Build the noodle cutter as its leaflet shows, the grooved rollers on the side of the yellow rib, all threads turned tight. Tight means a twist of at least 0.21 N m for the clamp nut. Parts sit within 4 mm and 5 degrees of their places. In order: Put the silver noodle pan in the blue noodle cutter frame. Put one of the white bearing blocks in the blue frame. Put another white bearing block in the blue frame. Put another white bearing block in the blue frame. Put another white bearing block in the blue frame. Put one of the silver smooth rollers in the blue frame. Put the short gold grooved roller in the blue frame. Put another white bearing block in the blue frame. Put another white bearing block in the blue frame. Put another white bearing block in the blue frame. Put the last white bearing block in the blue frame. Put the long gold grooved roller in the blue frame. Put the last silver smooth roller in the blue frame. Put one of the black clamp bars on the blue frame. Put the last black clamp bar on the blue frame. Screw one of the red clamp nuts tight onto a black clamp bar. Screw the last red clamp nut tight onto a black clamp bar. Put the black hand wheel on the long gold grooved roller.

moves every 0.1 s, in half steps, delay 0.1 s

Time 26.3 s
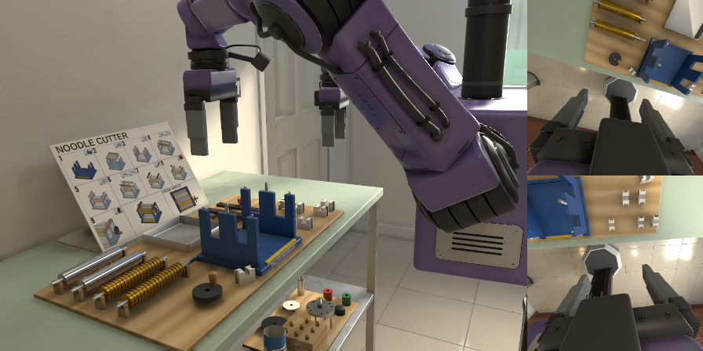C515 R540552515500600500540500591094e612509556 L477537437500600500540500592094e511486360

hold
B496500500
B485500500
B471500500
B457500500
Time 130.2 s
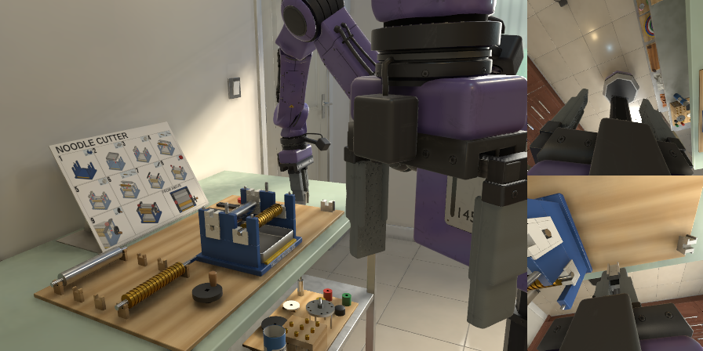C515 R518584520510599495551499586019e523479456 L524537317500600500453500588094e605485296

R451400444
R441432429
R440470427
R447500437
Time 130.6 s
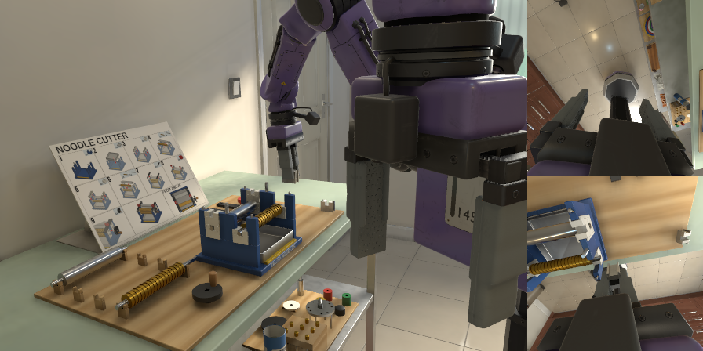C515 R510572510510599495551499586019e527477443 L524537317500600500453500588094e605485296

R464518458498500499500e490510478
R479526477
R492522491
hold
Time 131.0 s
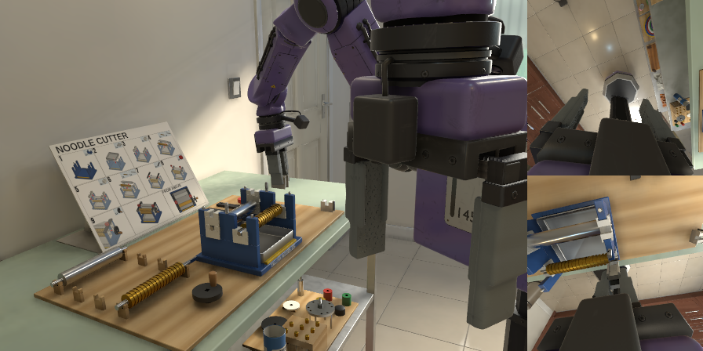C515 R506575505511599494551500586019e526478440 L524537317500600500453500588094e605485296

R500506500
hold
R500502500
hold
hold
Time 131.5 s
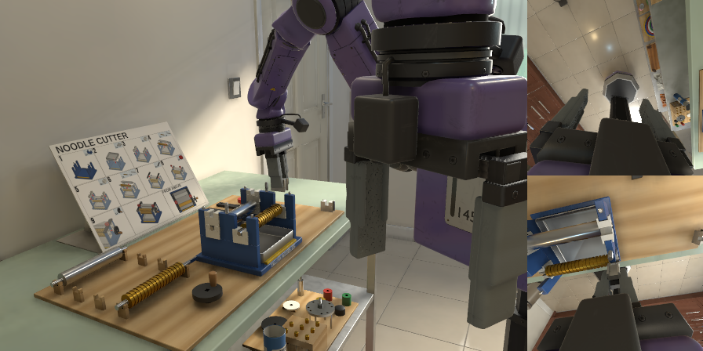C515 R506575505511599494551500586019e525478440 L524537317500600500453500588094e605485296

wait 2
R501500498
R501502498499500502500
R501504498
R502508499
R502510501
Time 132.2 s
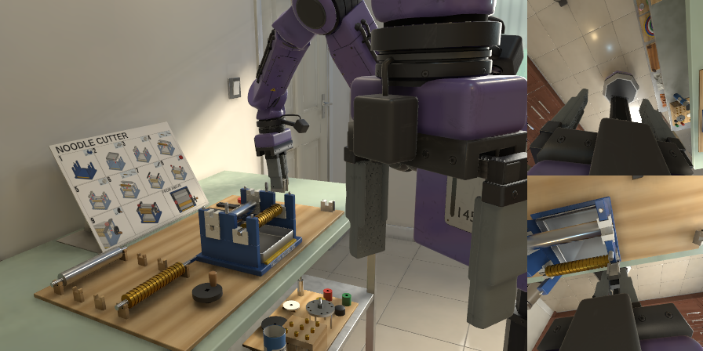C515 R506576505510599494551500586019e525478441 L524537317500600500453500588094e605485296

R500512500
R500514500
R500514500
R500514500
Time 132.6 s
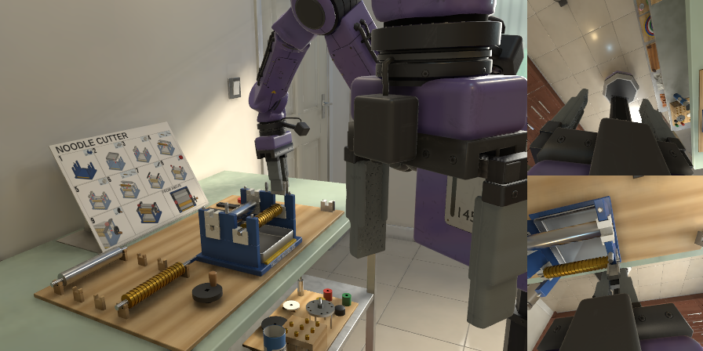C515 R506578505510599494551501586019e525478442 L524537317500600500453500588094e605485296

R500514500
R500514500
R500514500
R500514500
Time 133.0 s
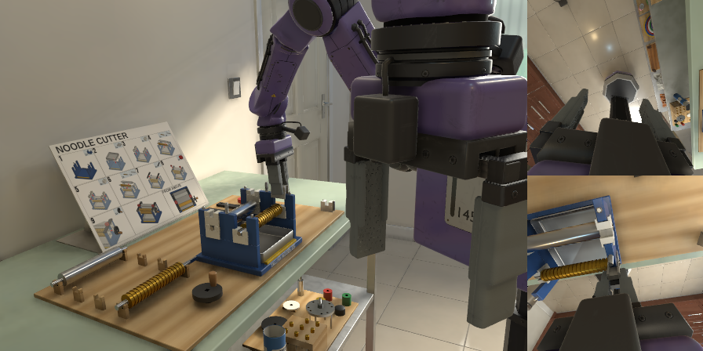C515 R506580505510599494551501586019e524479443 L524537317500600500453500588094e605485296

R500514500
R500514500
R502514501
R502512501
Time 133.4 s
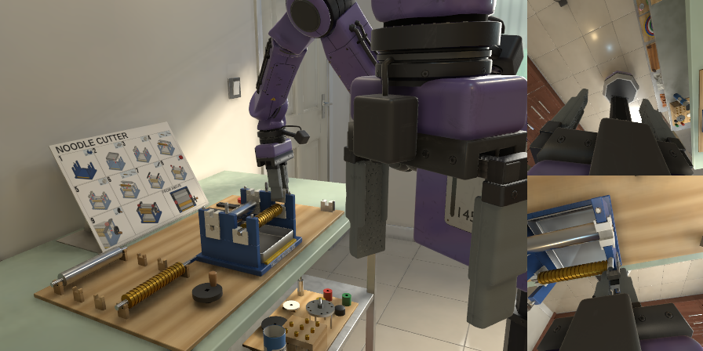C515 R506583505510599494551501586019e523479444 L524537317500600500453500588094e605485296

R500512500
R500510500
hold
hold
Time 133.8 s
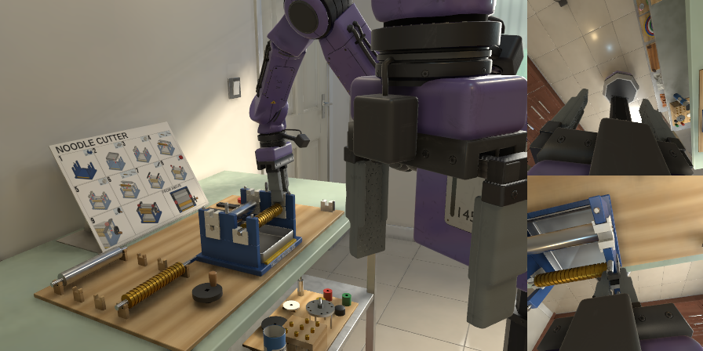C515 R506584505510599494551500586019e522480444 L524537317500600500453500588094e605485296

hold
hold
R500500500500500500513
hold
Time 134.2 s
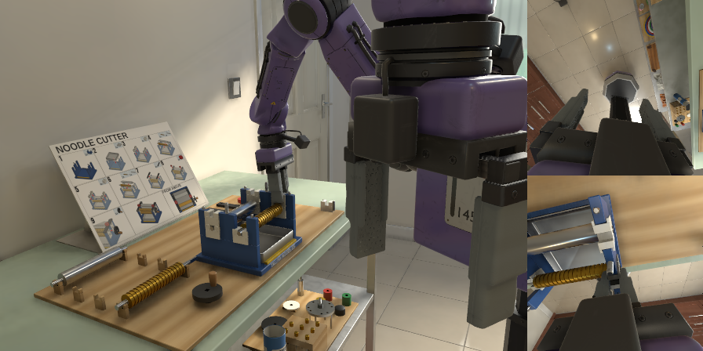C515 R506585505510599494551500586032e522480444 L524537317500600500453500588094e605485296

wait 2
R500490500
R502468499
R505442506499500498500e521490479
R513420518497500495500e521490485
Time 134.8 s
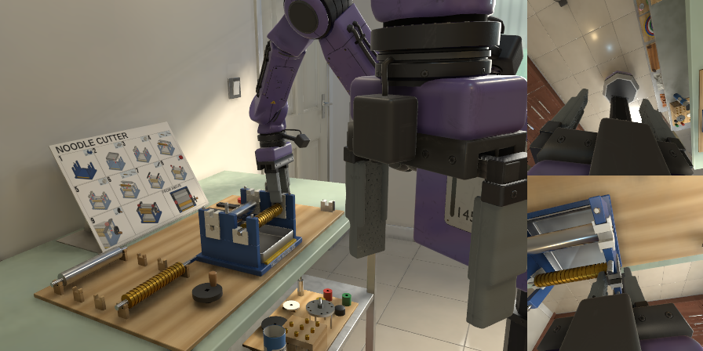C515 R506582505510599494551501586032e524479443 L524537317500600500453500588094e605485296

R525424545496498493500
R541448576495498490500
R554476603493500488500
R563496620493500488500
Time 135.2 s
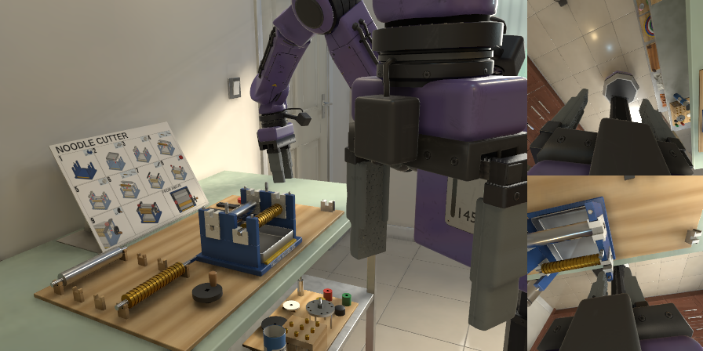C515 R510571512513599492550500587032e525478448 L524537317500600500453500588094e605486296

R566508625493500488500
R566518625495500488500
R565530621496500486500e477540616
R564542618496500486500e479552617
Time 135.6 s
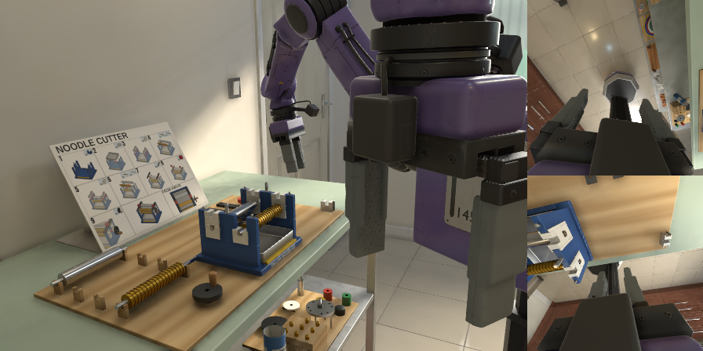C515 R520572531520597487550501586032e522481467 L524537317500600500453500588094e605485296

R561556613496500486500e483560618
R560566611495498488500e488570615
R557574604495498488500e480584605
R554578593496498491500e483590595
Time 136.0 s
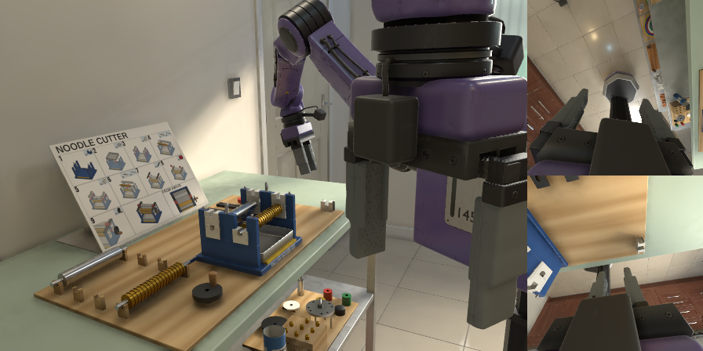C515 R529581549527595484550501586032e520491485 L524537317500600500453500588094e605485296

R548574572498500491500
R537568544499500496500
R525550522
R513530506
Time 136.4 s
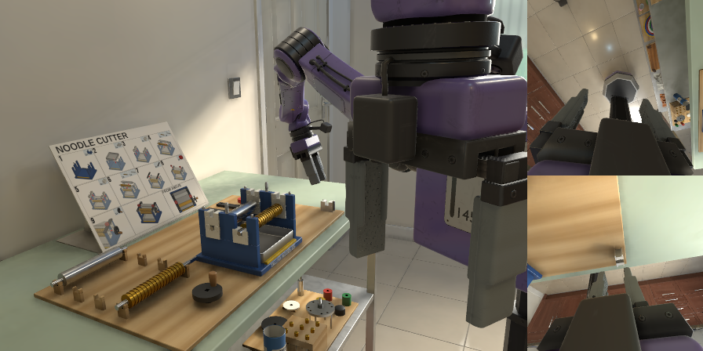C515 R537592560531593482550500586032e519502495 L524537317500600500453500588094e605486296

R506514502
hold
hold
hold
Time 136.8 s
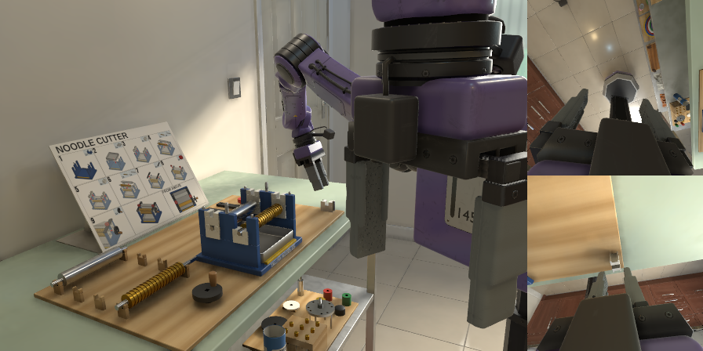C515 R538595560531593482550500587032e519503496 L524537317500600500453500588094e605486296

hold
R507518496
R515538492
R522554490
R524560490501500498500
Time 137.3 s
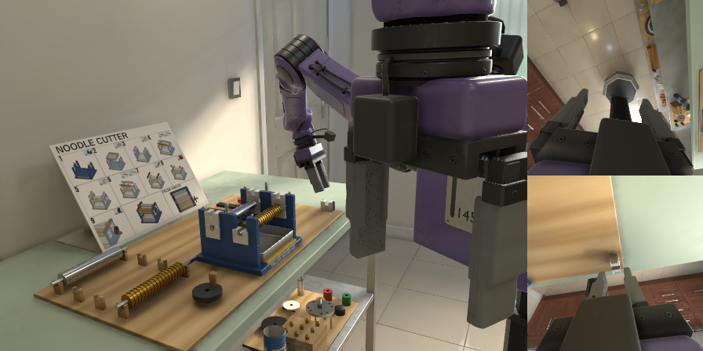C515 R539598559531593482550500587032e518504497 L524537317500600500453500588094e605486296

R522558490
R517550490
R512534493
hold
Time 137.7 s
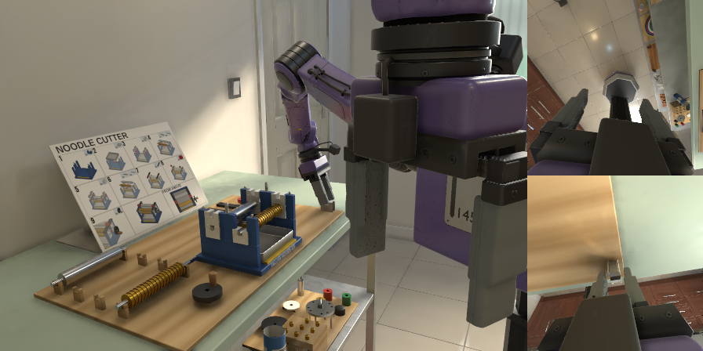C515 R542606558531593482550500586032e518507499 L524537317500600500453500588094e605486296

hold
hold
hold
R500500500500502500468
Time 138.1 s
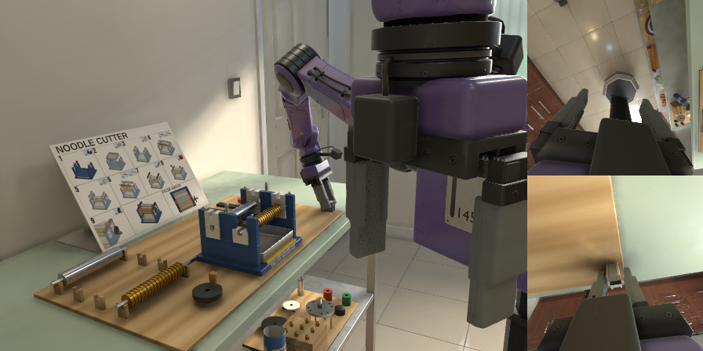C515 R543608558531593482550499587032e518508500 L524537317500600500453500588094e605486296

hold
hold
hold
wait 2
R499496498
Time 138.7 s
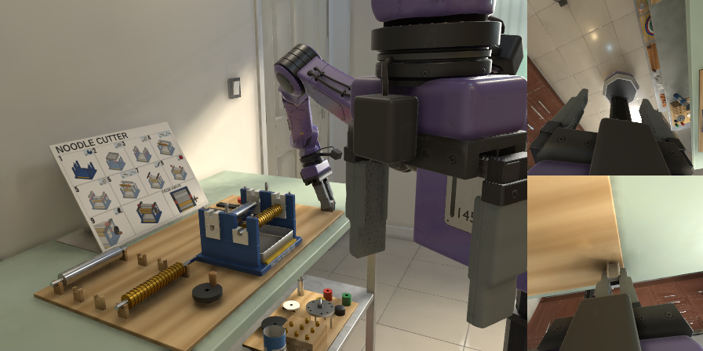C515 R543608558531593482551499586019e518508500 L524537317500600500453500588094e605486296

R497476495
R493452488
R478430467
R461416439
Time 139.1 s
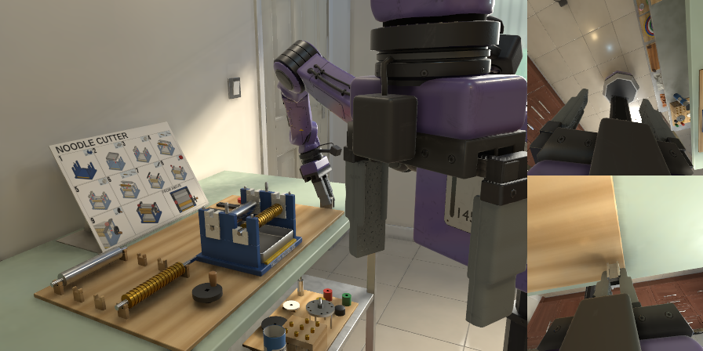C515 R542603556531593482551499586019e518504496 L524537317500600500453500588094e605486296

R447412416
R437412401
R433416393
R432418391e494442384
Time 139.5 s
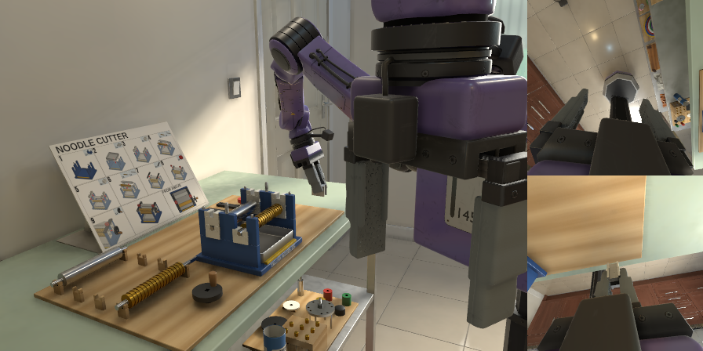C515 R532589542531594483551499586019e516493481 L524537317500600500453500588094e605486296

R432420389e500448384
R430422388e508454384
R429430386498500501500e516462386
R426438381e519470389
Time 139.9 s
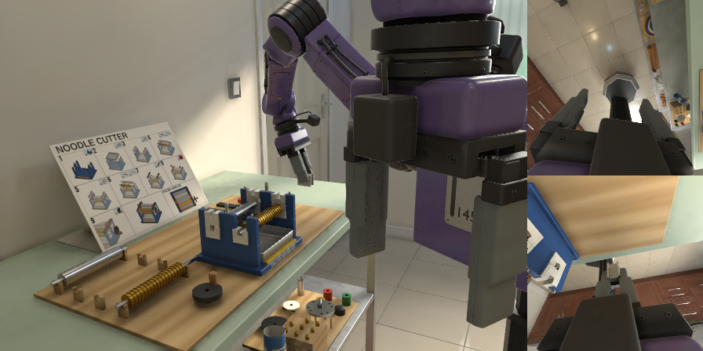C515 R521577525531594483551499586019e516485462 L524537317500600500453500588094e605485296

R423452378
R421466375
R418480372
R419490370e519496418
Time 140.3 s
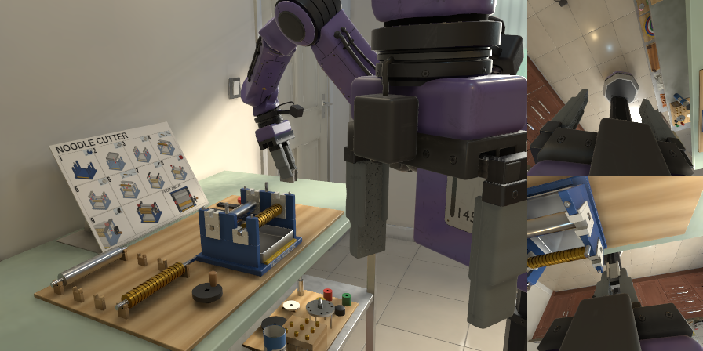C515 R511571509531594483550499586019e518482449 L524537317500600500453500588094e605485296

R417496370e518502424
R417498370e516506430
R417500370e518506438
R418500372e515508446
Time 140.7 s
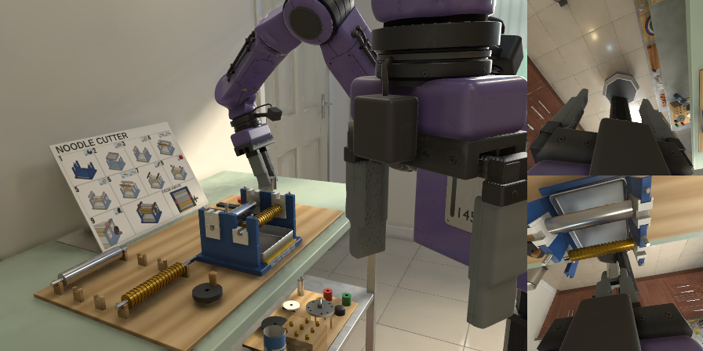C515 R496570486531594483550499586019e522482434 L524537317500600500453500588094e605485296

R426506383e510510457
R438512399e503512468
R457522432e495512480
R476528462e488512490
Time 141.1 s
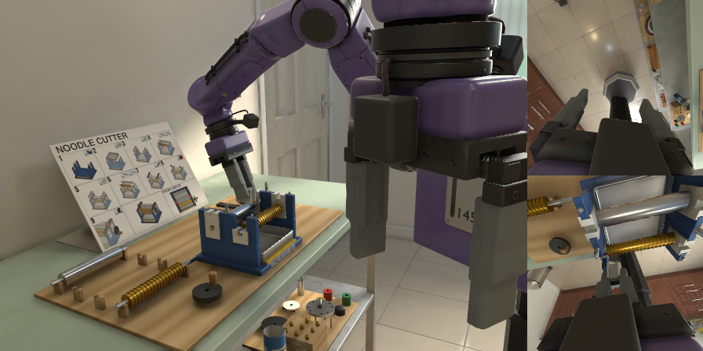C515 R486572470531594483550499586019e523484427 L524537317500600500453500588094e605485296

R490526485e488510497
R495518494
hold
hold
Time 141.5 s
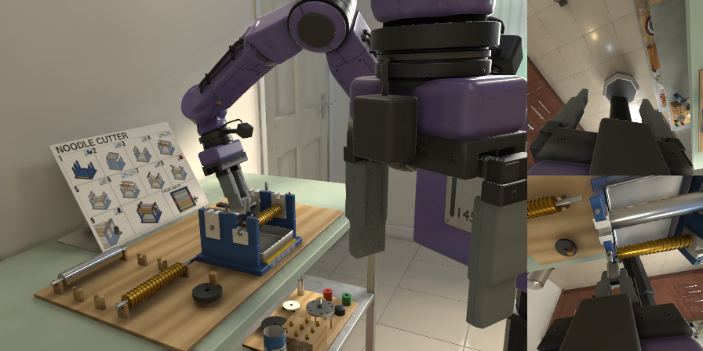C515 R484575468531593482551500586019e522485427 L524537317500600500453500588094e605485296

hold
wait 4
R502500499
R505502497
R505506497498500499500
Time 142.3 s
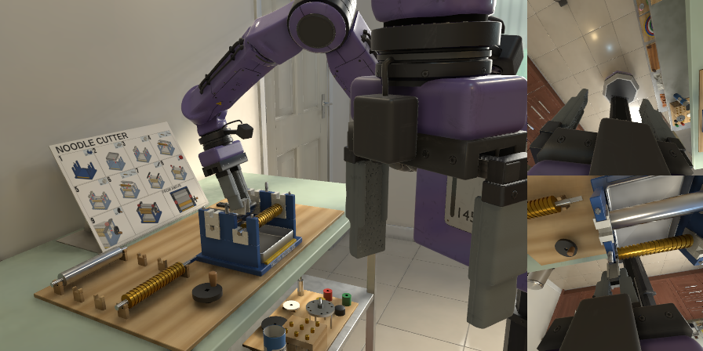C515 R484575468531594482551500586019e522485427 L524537317500600500453500588094e605485296

R503508497
R502512499
R500514500
R500514500
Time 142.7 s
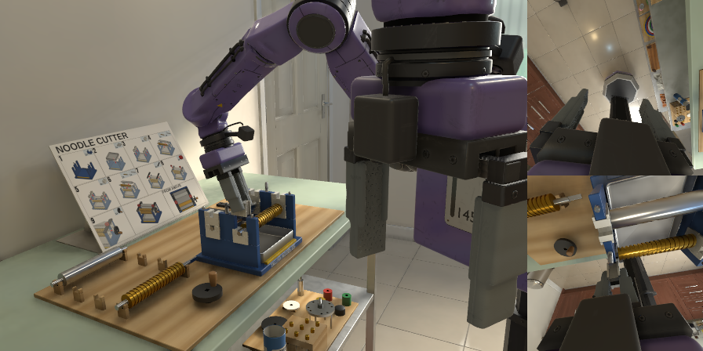C515 R485577468531593481551501586019e521485427 L524537317500600500453500588094e605485296

R500514500
R500514500
R500514500
R500514500
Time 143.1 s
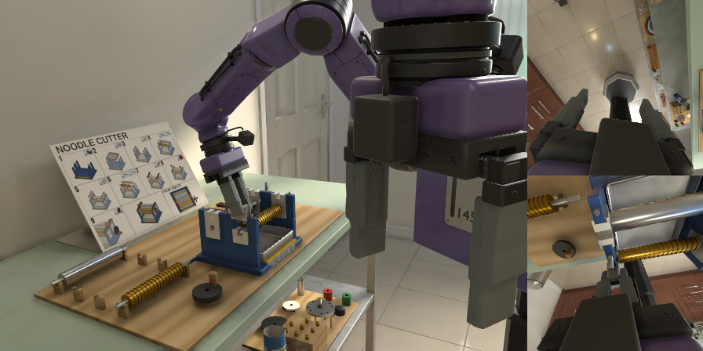C515 R485579468531593481551500586019e520486427 L524537317500600500453500588094e605485296

R500514500
R502514501
R502514501
R500514500
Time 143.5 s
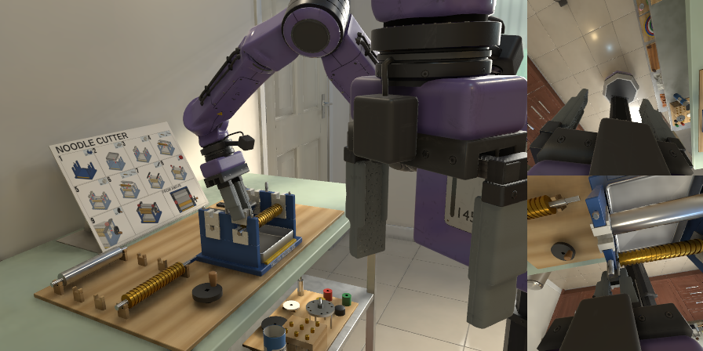C515 R485581468531593481551501586019e519487427 L524537317500600500453500588094e605485296

R500514500
R500514500
R500514500
R500510500
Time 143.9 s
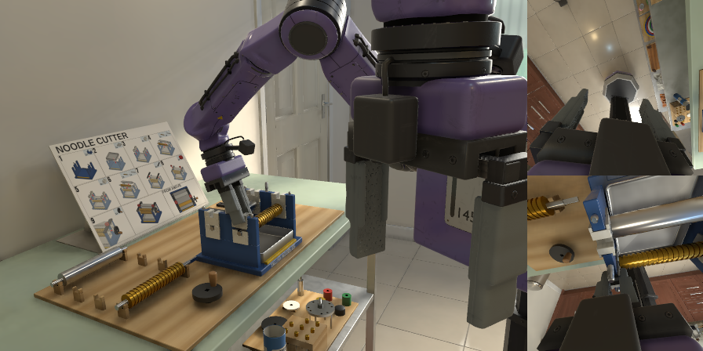C515 R485584468531593481551501586019e518488428 L524537317500600500453500588094e605485296

R500506500
hold
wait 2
R500500500500500500521
hold
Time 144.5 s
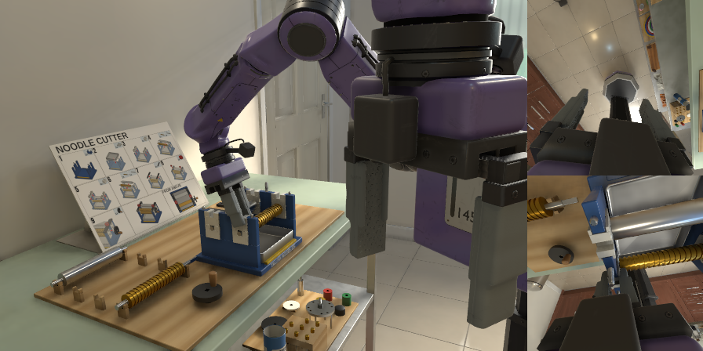C515 R485584468531593481551500586019e518488428 L524537317500600500453500588094e605485296

hold
hold
R500488500e504500493
R500466500499496502500
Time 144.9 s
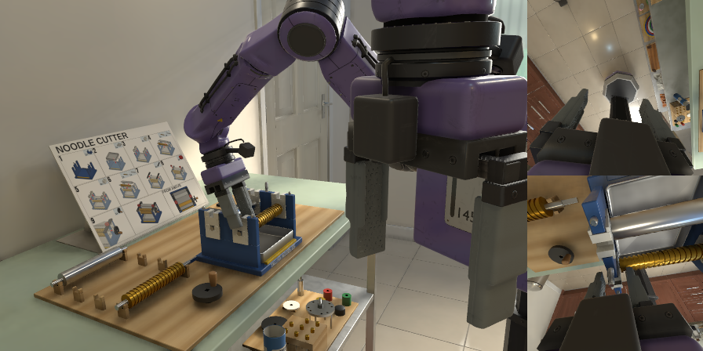C515 R485584468531593481551501586040e518488427 L524537317500600500453500588094e605485296

R498436499496482505500
R494406498490460512500
R476402491484438518500e550460506
R444422478481422522500
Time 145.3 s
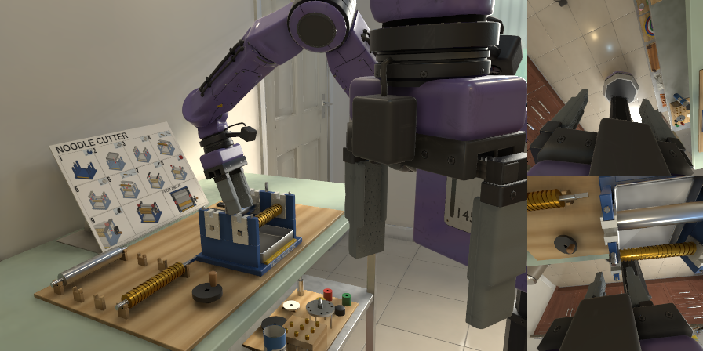C515 R483572468529594483536506593040e524483427 L524537317500600500453500588094e605485296

R412454464481412524500
R387484453481406524500
R375512449483406524500e457522521
R375536449483404524500e443536517
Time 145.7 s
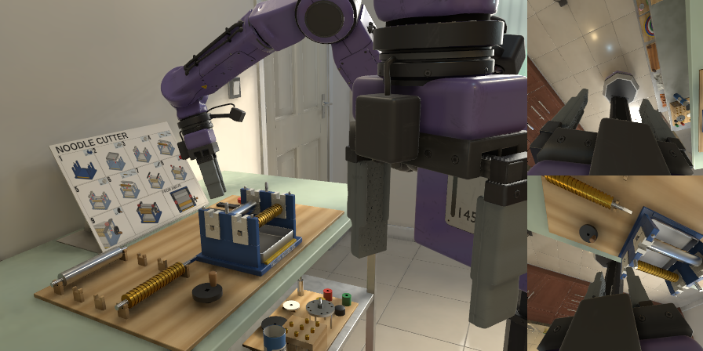C515 R468567462525596486486518597040e523483431 L524537317500600500453500588094e605485296

R383558452483404524500e435548515
R390580454485404523500
R400594459488408521500
R409604461488414519500
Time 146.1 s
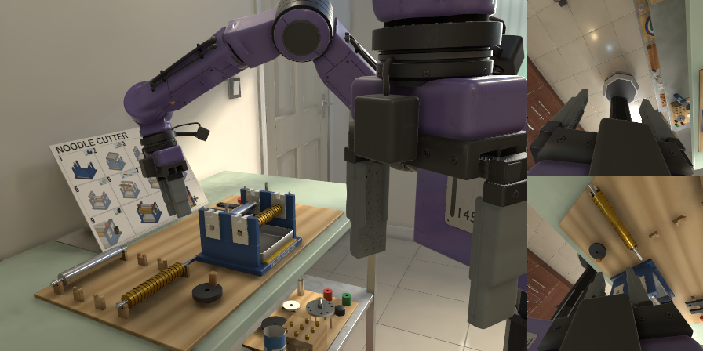C515 R452576455520597489443521579040e515488433 L524537317500600500453500588094e605485296

R430600469491430516500
R456586479494452513500
R481564488e477534491
hold
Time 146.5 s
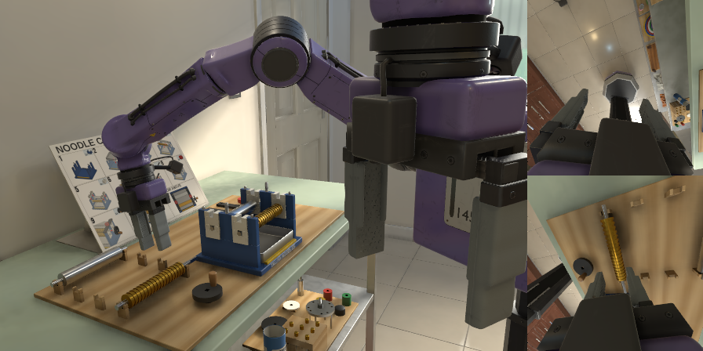C515 R442590451516598491417519552040e506498434 L523537317500600500453500588094e605485296

hold
hold
hold
R500502500
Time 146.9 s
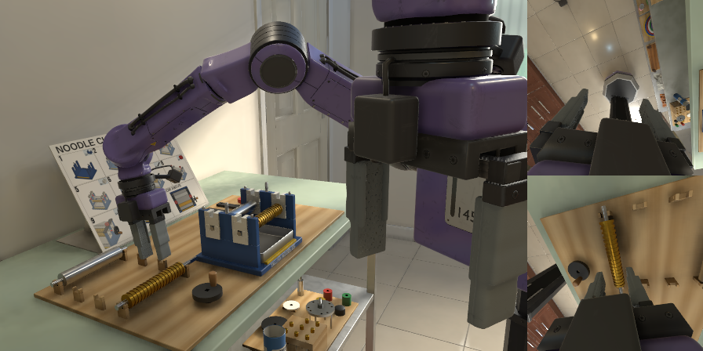C515 R441593450515599492415517550040e505500433 L524537317500600500453500588094e605485296

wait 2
R503520497
R505540497
R507558496
R509564496
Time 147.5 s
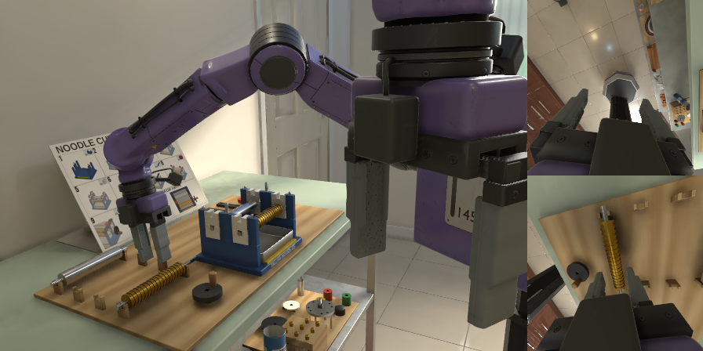C515 R442597450515599491415517550040e503502433 L524537317500600500453500588094e605485296

R509560496
R509552496
R506534495
hold
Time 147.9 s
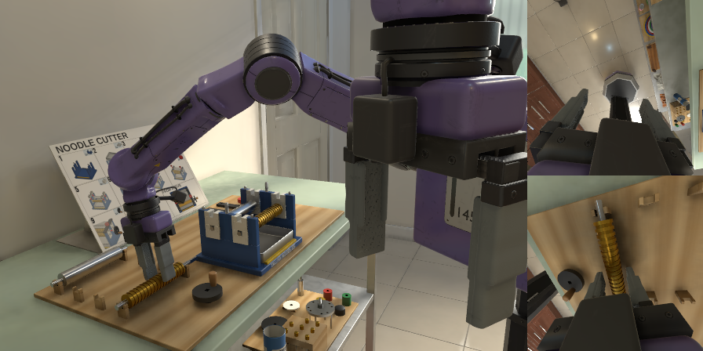C515 R443606449515598491415517550040e502506433 L524537317500600500453500588094e605485296

hold
R500502500
hold
hold
R500500500498498499460
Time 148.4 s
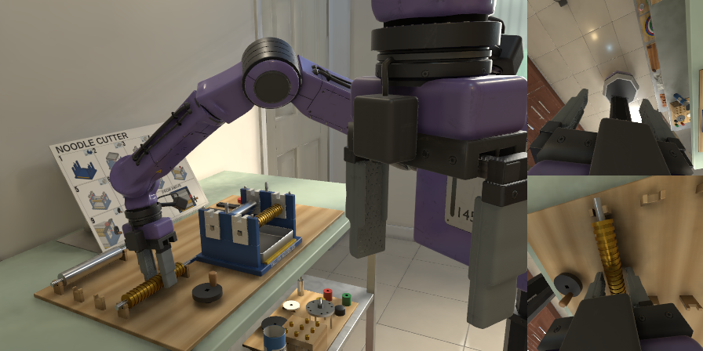C515 R443608449515599492415517550040e501506432 L524537317500600500453500588094e605485296

hold
hold
hold
hold
hold
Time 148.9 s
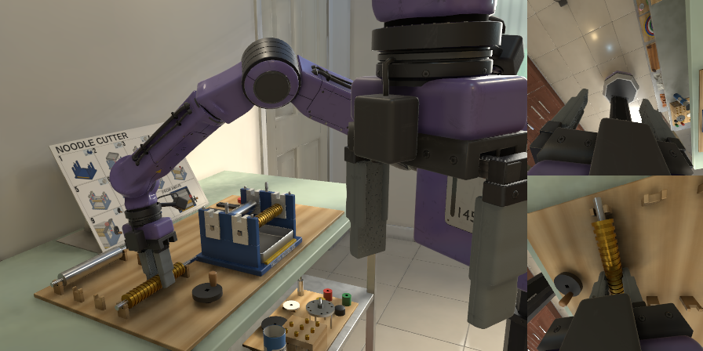C515 R443608449516598491415518550028e501506433 L524537317500600500453500588094e605485296

R500488500
R499466502e512484493
R499434502
R499400502
R502378501
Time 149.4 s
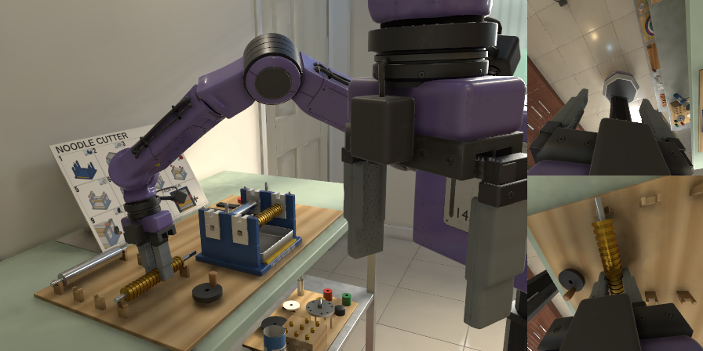C515 R443600449515598491415518549028e504503432 L523537317500600500453500588094e605485296

R504362501
R514360510e548436508
R530364525
R554388543
